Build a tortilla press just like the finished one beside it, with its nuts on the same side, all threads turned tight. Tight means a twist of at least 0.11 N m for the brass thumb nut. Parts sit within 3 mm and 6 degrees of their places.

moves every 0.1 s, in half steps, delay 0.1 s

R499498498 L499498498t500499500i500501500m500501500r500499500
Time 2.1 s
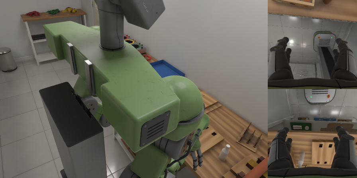C536 R573708392500600500442500581126t518426647i518574647m482574647r482426647e526663333 L519708470500600500559500419126t518574647i518426647m482426647r482574647e469664414

R499484498500498500500t500506500i500494500m500494500r500506500 L511496510t500495500i500505500m500505500r500495500
R500460500502496499500t500512500i500489500m500489500r500511500 L531492528i500505500m500505500r500495500
R507430503502484496500t500511500i500489500m500489500r500511500 L546478550t500495500i500505500m500505500r500495500
R515406505504466491500t500509499i500490499m500490499r500510499 L551458570t500497500i500504500m500504500r500496500
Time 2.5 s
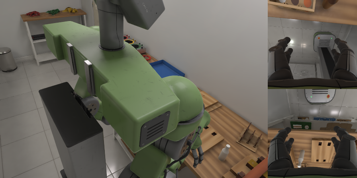C536 R574697392502600501435500576108t518438647i518562647m482562647r482438647e526659334 L526705477499600500559500419120t518568647i518432647m482432647r482568647e474662420

R521400508504452488500t500506500i500489500m500489500r500511500 L544440581505500497500t500497500i500505500m500505500r500495500
R523410512505442485500t500505500i500489500m500489500r500511500e510464513 L529426583513500495500t500497500i500504500m500504500r500496500
R525424511504438484500t500506500i500488500m500488500r500512500e510482513 L513418576522500489500t500497500i500504500m500504500r500496500
R525436511505438481500t500507500i500489500m500489500r500511500e509490511 L501412572529500485500t500497500i500504500m500504500r500496500
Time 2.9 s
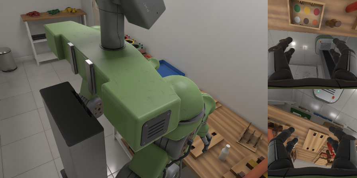C536 R579681395510599507412505547090t518444647i518551647m482551647r482449647e528651336 L531692494503600508559504419111t518564647i518437647m482437647r482563647e484656432

R524446509501438478500t500508500i500489500m500489500r500511500e510494513 L491414563533500485500t500497500i500504500m500504500r500496500e499492510
R526450508500436477500t500508500i500488500m500488500r500512500 L484416556535500484500t500497500i500504500m500504500r500496500
R527454510498436478500t500508500i500488500m500488500r500512500 L479422547536500486500t500497500i500504500m500504500r500496500
R528460511497438476500t500509500i500489500m500489500r500511500 L476428542536500486500t500497500i500504500m500504500r500496500
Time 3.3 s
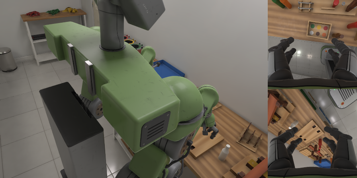C536 R585670397520597515402520502067t518454647i518537647m482537647r482463647e530649338 L529674507514594531560517422103t518560647i518442647m482442647r482558647e482656433

R526464512495440473500t500509500i500495500m500495500r500505500 L471430538536500483500t500497500i500504500m500504500r500496500
R526466512493440472500t500511500i500496500m500496500r500504500 L464432533536500483500t500497500i500504500m500504500r500496500
R525468511493440472500t500501499i500497499m500497499r500503499 L455434522536500486500t500496500i500504500m500504500r500496500
R527470510492442470500t500514497i500477493m500477493r500523493 L445440509534500487500t500496500i500504500m500504500r500496500
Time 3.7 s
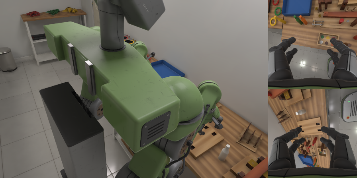C536 R591663401531593522417537459050t518465647i518530647m482530647r482470647e530648338 L522659515525580554562530428094t518556647i518446647m482446647r482554647e478660430

R527472510489442469500t500503500i500499500m500499500r500501500 L445454498526500489500t500496500i500504500m500504500r500496500
R527474510489444469500t500504501i500504501m500504501r500496501e501496502 L455474487515500494500t500497500i500505500m500505500r500495500e481522479
R528476511486444469500i500511503m500511503r500489503 L471490487507500496500t500497500i500505500m500505500r500495500
R528478511484444465500 Lt500496500i500505500m500505500r500495500
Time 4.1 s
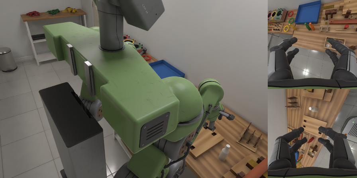C536 R598657404540587529451547426042t518470647i518528646m482528646r482472646e531647339 L513652514530571564564535432085t518552647i518452647m482452647r482548647e473664425

R528480511483446464500 Lt500496500i500505500m500505500r500495500
R526482512483448464500 Lt500496500i500505500m500505500r500495500
R526482512481450465500 Lt500496500i500505500m500505500r500495500
R525484511480450463500 L498498497t500496500i500505500m500505500r500495500
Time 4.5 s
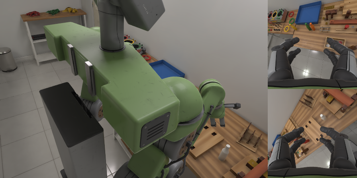C536 R604653407549580535496542409044t518470647i518530647m482530647r482470647e531648339 L513653514530571564564535432074t518547647i518457647m482457647r482543647e473664425

R527488510477450462500 Lt500496500i500505500m500505500r500495500
R527490510476452460500 Lt500496500i500505500m500505500r500495500
R527494510475454459500 Lt500495500i500505500m500505500r500495500
R525498511475458459500 Lt500495500i500505500m500505500r500495500
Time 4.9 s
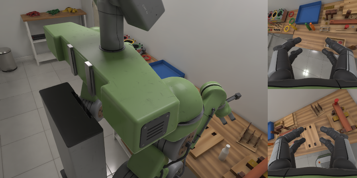C536 R610651410557571541539521410044t518470647i518530647m482530647r482470647e531650338 L513653514530571564564535432063t518542647i518463647m482463647r482537647e473664425

R521506508480466466500 Lt500495500i500505500m500505500r500495500
R515512505485474474500 Lt500495500i500505500m500505500r500495500
R507512500491486485500 Lt500495500i500505500m500505500r500495500
Lt500495500i500505500m500505500r500495500
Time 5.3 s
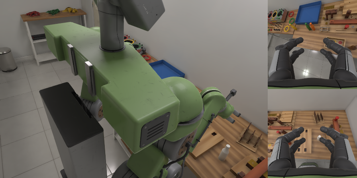C536 R614653412562565544558500419044t518470647i518530647m482530647r482470647e529652337 L513653514530571564564535432051t518536647i518468647m482468647r482532647e473664425

Lt500495500i500505500m500505500r500495500
Lt500495500i500505500m500505500r500495500
Lt500495500i500505500m500505500r500495500
Lt500494500i500505500m500505500r500495500
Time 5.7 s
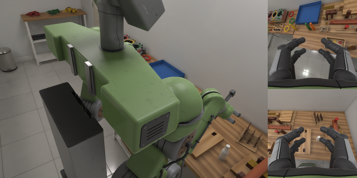C536 R614653412562564544558500419044t518470647i518530647m482530647r482470647e529653336 L513653514530571564564535432040t518530647i518474647m482474647r482526647e473664425

Lt500494500i500505500m500505500r500495500
Lt500494500i500505500m500505500r500495500
Lt500494500i500505500m500505500r500495500
Lt500494500i500505500m500505500r500495500
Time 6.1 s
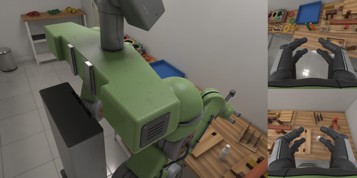C536 R614653412562564544558500419044t518470647i518530647m482530647r482470647e529653336 L513653514530571564564535432026t518522647i518480647m482480647r482520647e473664425

Lt500494500i500505500m500505500r500495500
R498498497500498500500 L495496496t500494500i500505500m500505500r500495500
Lt500494500i500506500m500506500r500494500
Lt500494500i500506500m500506500r500494500
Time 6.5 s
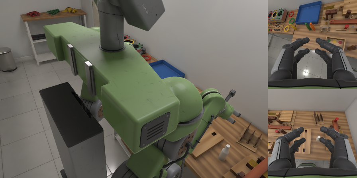C536 R614653411562564545559500419044t518470647i518530647m482530647r482470647e529652336 L512652514530571564564535432013t518514647i518486647m482486647r482514647e473664425

R498498497 Lt500494500i500506500m500506500r500494500
Lt500494500i500506500m500506500r500494500
Lt500494500i500506500m500506500r500494500
Lt500498499i500502499m500502499r500498499 B502504502
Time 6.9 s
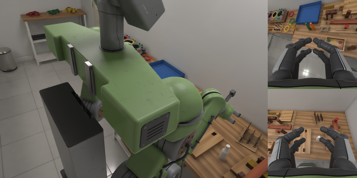C536 R614653411562564545559500419044t518470647i518530647m482530647r482470647e529652336 L512652514530571564564535432000t518507647i518492647m482492647r482508647e473664425

Lt500486493i500520489m500520489r500480489 B505511506
Lt500471481i500540470m500540470r500460470 B509519510
Lt500468478i500543465m500543465r500457465 B512526514
Lt500475484i500535475m500535475r500465475 B514533518
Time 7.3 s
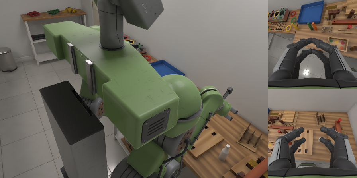C536 R611653421560564547561500421044t518470647i518530647m482530647r482470647e528652345 L507651521528570566566536434000t518504646i518495645m482495645r482505645e470664432

Lt500482489i500527483m500527483r500473483 B517540522
Lt500489493i500518490m500517490r500482490 B520545525
Lt500496497i500508496m500508496r500492496 B522550528
Lt500501499i500501499m500501499r500499499 B523554530
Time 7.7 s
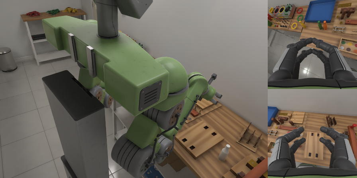C536 R602653452557564551567500425044t518470647i518530647m482530647r482470647e525652369 L490652543523571567571535439000t518506646i518495646m482494646r482505646e460664451

Lm500501499r500499499 B525558532
Lr500499499 B526561533
R494498501 Lt500499499 B527563534
B527565535
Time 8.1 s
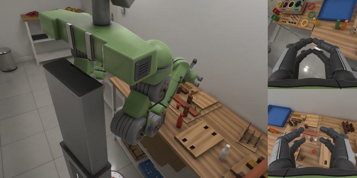C536 R586653491552565556574500432044t518470647i518530647m482530647r482470647e517652400 L466652571516571569576535446000t518507645i518494645m482493646r482507646e444664476

Lt500504501i500496502m500497501r500503501 B527565536
Lt500502501i500498502m500499501r500501501 B527564535
Li500499501 B527562534
Li500501500r500499500 B526560533
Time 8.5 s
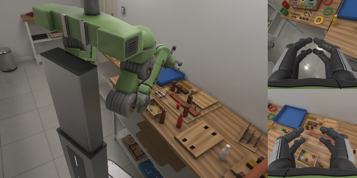C536 R561653535545565562581500441044t518470647i518530647m482530647r482470647e505652433 L432652601508571570582535455002t518510646i518492647m482492646r482508647e425664501

Lt500498500i500502500m500502500r500498500 B524557531
Li500502500m500502500r500498500 B522552529
Lt500493496i500513493m500512493r500488493 B521547526
Lt500476484i500536473m500536474r500464474 B519542523
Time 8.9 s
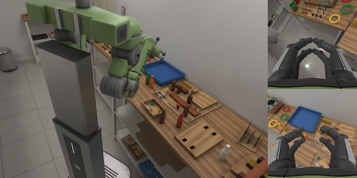C536 R543653561540565565585500448044t518470647i518530647m482530647r482470647e493652459 L410653617503571571585535461000t518508646i518495646m482494646r482506646e408664519

Lt500464470i500549450m500548451r500452451 B516536520
Lt500470478i500542463m500542463r500458463 B513529516
Lt500477484i500535472m500535472r500465472 B510522512
Lt500484489i500528480m500527481r500473481 B507516508
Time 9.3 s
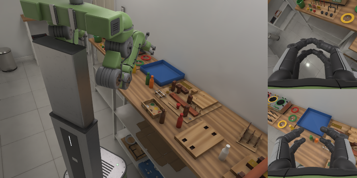C536 R529653578537565567588500452044t518470647i518530647m482530647r482470647e485652474 L394653628499571571587535466000t518505643i518496645m482495644r482504644e397664530

Lt500490494i500520488m500519488r500481488 B503508505
Lt500497497i500510494m500510494r500490494
Lt500503500i500499500m500500499r500500499
Lt500504501i500497501m500498501r500502501
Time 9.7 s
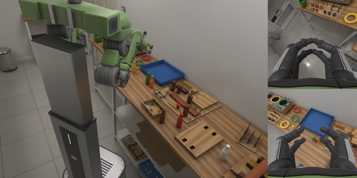C536 R528653580536564567588500453044t518470647i518530647m482530647r482470647e484652476 L391652628499571571587535467000t518509643i518496644m482494644r482506644e395664531

Lr500502500
Lt500492496i500511493m500512493r500488493
L497502502t500474484i500534473m500534473r500466473
Lt500463470i500545451m500545450r500455451
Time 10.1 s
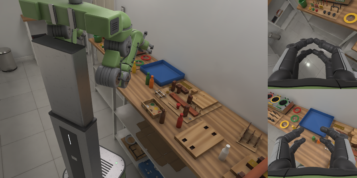C536 R528653580536565567588500453044t518470647i518530647m482530647r482470647e484652476 L392652628499571571587535467000t518508643i518498643m482495643r482505642e395664531

Lt500470477i500539463m500539462r500461463
Lt500477483i500533472m500532472r500468473
Lt500483488i500526481m500525481r500475482
Lt500489493i500518488m500518488r500482489
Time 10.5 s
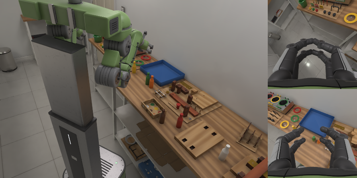C536 R528653580536564567588500453044t518470647i518530647m482530647r482470647e484652476 L392652628499571571587535467000t518507642i518498642m482495641r482504641e395664531

R499504498 L499504498t500496497i500509495m500511495r500490495
R499512498e500514500 L499512498t500502500i500500501m500502500r500499500e500514500
R499524498e501526502 L499524498t500506503i500494504m500496504r500505504e501526502
R501536497e500536500 L499536498t500504502e500536500
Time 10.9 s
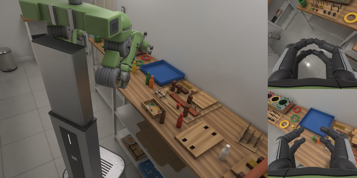C536 R528656580536565567588500453044t518470647i518530647m482530647r482470647e484655476 L392655628499571571587535467000t518511643i518496643m482493643r482507643e395667531

R501544497e499542498 L501544497t500501501i500498501m500500501r500500501e500542496
R501552497e498546497 L501550497t500480489i500526482m500527482r500473482e501546495
R499548498e499546498 L501548497t500465475i500544458m500545458r500456459e501548497
R498542497e500546500 L499544498t500464470i500544450m500546449r500455450e500546500
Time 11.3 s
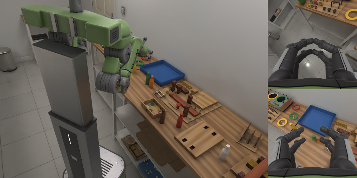C536 R528666581536564567588500453044t518470647i518530647m482530647r482470647e484665475 L392666628499571571587535467000t518507641i518498642m482495642r482504641e395676530

R498542497e500546500 L499544498t500470476i500539460m500541459r500459460e500546500
R501544497e500546500 L498544497t500476482i500534470m500536469r500465471e500546500
R501544497e500544500 L500542496t500482488i500528478m500529478r500472479e500546500
R501542497e500544500 L501540497t500488492i500521486m500522485r500479486e501544502
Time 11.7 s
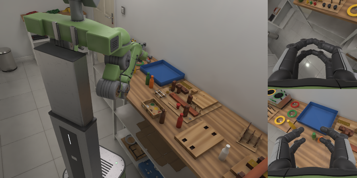C536 R528677580536564567588500453044t518470647i518530647m482530647r482470647e484675475 L392677628499571571587535467000t518507641i518498642m482495642r482504641e395686530

R499544498e500544500 L501544497t500493496i500513492m500515491r500487492e500544500
R499542498e500544500 L499542498t500499499i500504498m500507497r500495498e500544500
R499542498e500544500 L499542498t500504503i500495503m500497502r500503503e500542500
R501542497e500544500 L499542498t500505503i500494504m500496503r500505503e500542500
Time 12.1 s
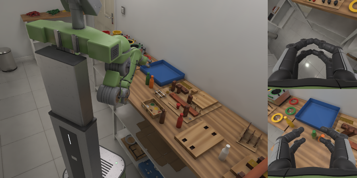C536 R528687581536565567588500453044t518470647i518530647m482530647r482470647e484684475 L392686629499571571587535467000t518511643i518496643m482493643r482507643e395696530

R500540496e500542500 L501540497e500542500
R498538497e500542500 L500538496t500488495i500516491m500517491r500483491e500542500
R499538498e501542502 L498536497t500470481i500539468m500539469r500461470e499542503
R501532497e502538503 L499532498t500461469i500547448m500547449r500453450e500538507
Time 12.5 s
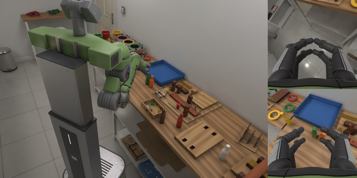C536 R528695580536564567588500453044t518470647i518530647m482530647r482470647e484693475 L392694628499571571587535467000t518508642i518498642m482495642r482505642e395705530

R501520497e502528503 L499520498t500468474i500542457m500543457r500458458e500528507
L501510497t500474481i500537467m500537467r500464468
L501502497t500480486i500531476m500531476r500470477
Lt500486491i500524483m500524483r500477484
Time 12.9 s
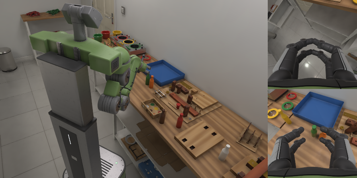C536 R528697580536564567588500453044t518470647i518530647m482530647r482470647e484697476 L392697628499571571587535467000t518506641i518497642m482495642r482504641e395708531

Lt500492495i500516490m500516490r500485491
Lt500498499i500507497m500508496r500493497
Lt500503502i500497502m500499502r500502502
R499500498 Lt500505503i500494504m500496503r500505504
Lt500504502r500504503
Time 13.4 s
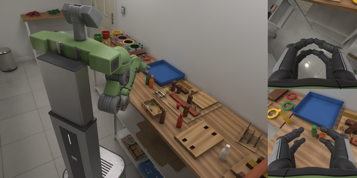C536 R528697580536565567588500453044t518470647i518530647m482530647r482470647e484697476 L392697628499571571587535467000t518511643i518495644m482492644r482507643e395708531

R508494493501506506500e502504508 Lt500494498i500508496m500509496r500492496
R522482487506518518500e510506520 Lt500475485i500533475m500533476r500467476
R537478480508530530500 Lt500462471i500547451m500546453r500454453
R549480473510538541500 Lt500466473i500543455
